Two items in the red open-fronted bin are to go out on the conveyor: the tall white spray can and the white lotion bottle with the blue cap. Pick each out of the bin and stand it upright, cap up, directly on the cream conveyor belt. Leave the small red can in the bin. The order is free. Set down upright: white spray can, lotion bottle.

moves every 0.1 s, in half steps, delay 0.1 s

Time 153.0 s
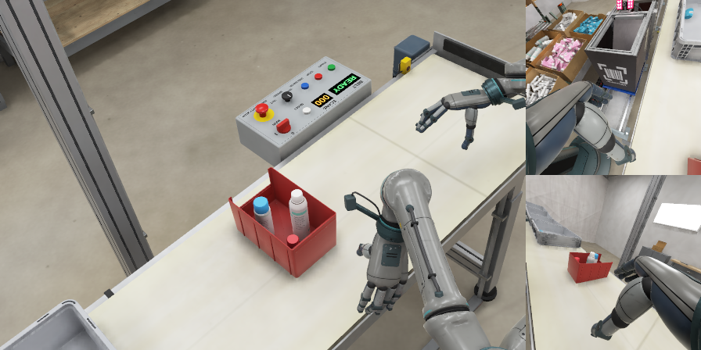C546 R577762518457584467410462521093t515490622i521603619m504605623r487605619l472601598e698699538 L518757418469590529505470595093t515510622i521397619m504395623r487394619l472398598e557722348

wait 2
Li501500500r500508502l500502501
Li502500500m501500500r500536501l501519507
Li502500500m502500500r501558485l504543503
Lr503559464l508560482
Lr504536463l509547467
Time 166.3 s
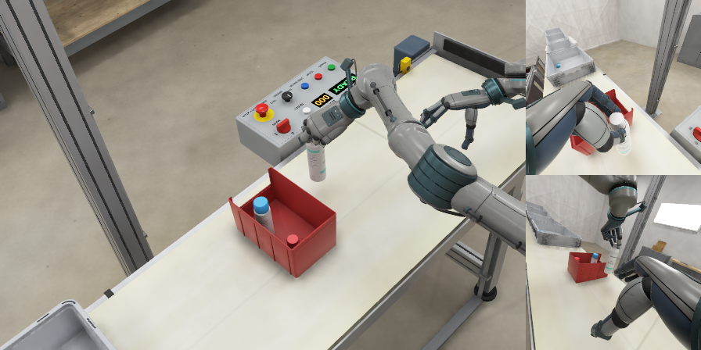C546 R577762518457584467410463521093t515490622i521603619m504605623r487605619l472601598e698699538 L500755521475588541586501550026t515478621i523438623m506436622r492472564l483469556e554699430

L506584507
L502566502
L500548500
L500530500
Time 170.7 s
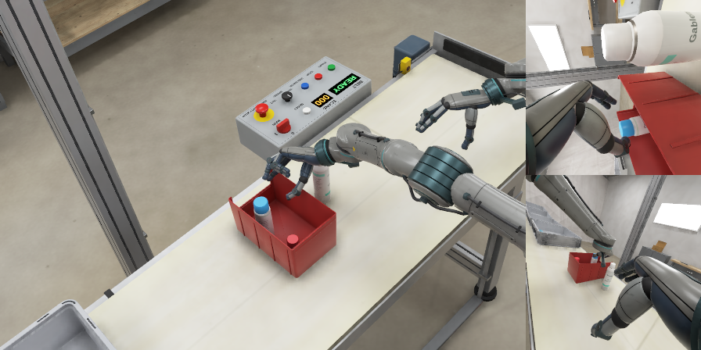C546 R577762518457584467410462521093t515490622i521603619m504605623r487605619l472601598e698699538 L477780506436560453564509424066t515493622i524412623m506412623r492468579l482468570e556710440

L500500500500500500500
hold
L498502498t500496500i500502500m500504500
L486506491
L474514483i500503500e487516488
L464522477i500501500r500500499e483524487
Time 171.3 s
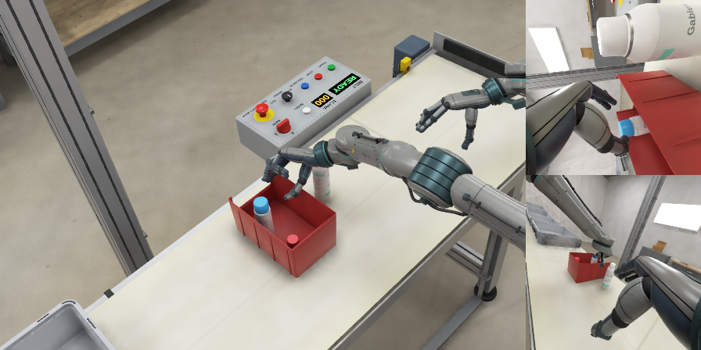C546 R577762518457584467410462521093t515490622i521603619m504605623r487605619l472601598e698699538 L475780505435559453563508423061t515490622i524414623m506415623r492468579l482468570e555711439

L460526474500498502500t500491499i500504500m500505499r500501497l501500498e485530489
L464526477t500498500i500501500m500502500r500500499l500500501e492524491
L474522481t500490499i499506500m500506500r500501497l501500498e492520493
L481516486t499504501i500499500m500497501r500500501l500500502
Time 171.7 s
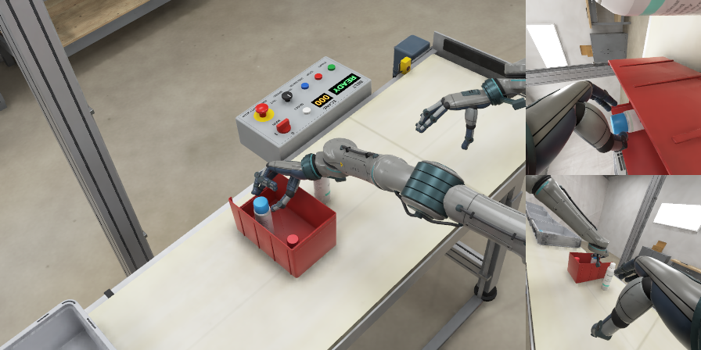C546 R577762518457584467410462521093t515490622i521603619m504605623r487605619l472601598e698699538 L468785500435559452564508423052t515485621i524417623m506419622r492469577l482468569e552716437

L488512490
Lm500496500
Lt500503500l500499501
hold
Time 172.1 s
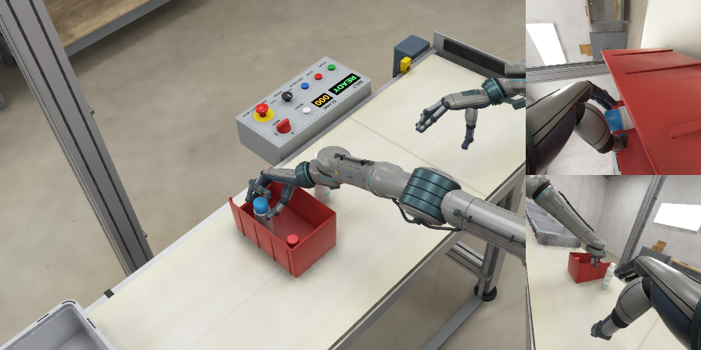C546 R577762518457584467410462521093t515490622i521603619m504605623r487605619l472601598e698699538 L464788497435559452564508423056t515487622i524416623m506417623r492469578l482468571e551719436

L500500500
Lt500493500i500504500m500506500
Lt500488500i500510500m500512500
Li500510500m500512500
Li500509500m500512500
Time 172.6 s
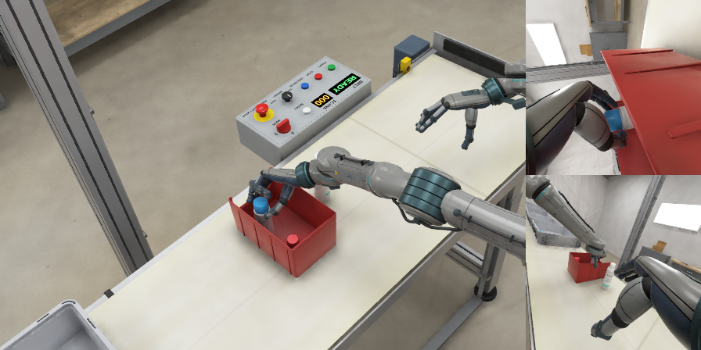C546 R577762518457584467410462521093t515490622i521603619m504605623r487605619l472601598e698699538 L464788497435559452564508423042t515481622i524423623m506425623r492469579l482468571e551719436

Lt501497500i500508500m500505500
Lt501507500i500503500m500500499
Lt501496498i499505499m500502499r500500498l501500499
Lt501485495i499508498m500507497r500501496l501501496
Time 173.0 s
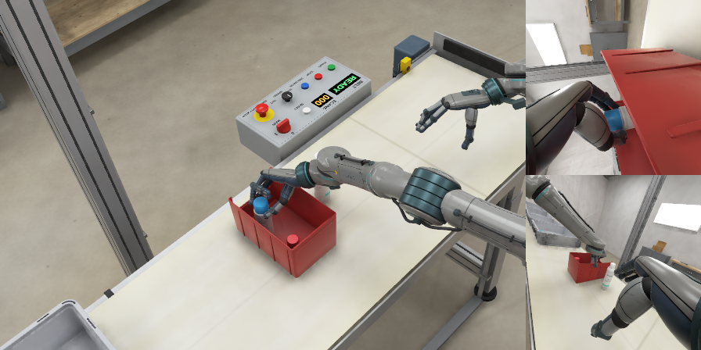C546 R577762518457584467410462521093t515490622i521603619m504605623r487605619l472601598e698698538 L464788497435559452564508423037t515482623i524429623m506431622r492469578l482468571e551719436

L500498500t502480494i499512497m500510496r500501496l502501496
L500486500t502483495i499513497m499509497r500501496l502501496
L500470500t502480495i498516497m499512497r500501496l502500496
L500450500m499510498r500501496l501501496
